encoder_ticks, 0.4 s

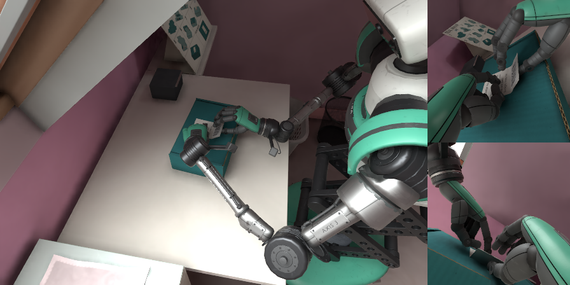R joints 26 29 -64 111 105 57 -82, 511 6 815, 87 17 -47, 47 2 88, 19, tips 15 27 125, 21 61 125, 5 61 125, -13 62 122, -27 64 109. L joints 42 34 -34 95 76 -61 -41, 550 71 779, 10 -24 -97, -37 89 -26, 0, tips 32 -78 95, 30 -109 121, 5 -40 64, -10 -37 59, -22 -37 54. Torso joints 181. Base. Camera 299 611 1539, 22 -58 -78, -94 -34 -2
2344,2374,1318,3311,3243,2697,1120,19,15,27,125,21,61,125,5,61,125,-13,62,122,-27,64,109,2529,2430,1665,3132,2909,1356,1584,0,32,-78,95,30,-109,121,5,-40,64,-10,-37,59,-22,-37,54,181,0,0,2048

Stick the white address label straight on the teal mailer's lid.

2317,2411,1301,3385,3238,2730,1093,15,15,31,124,21,61,125,5,61,125,-13,62,122,-27,63,109,2533,2430,1659,3128,2902,1350,1585,0,32,-78,95,29,-100,124,5,-39,65,-10,-37,59,-22,-37,54,181,0,0,2048
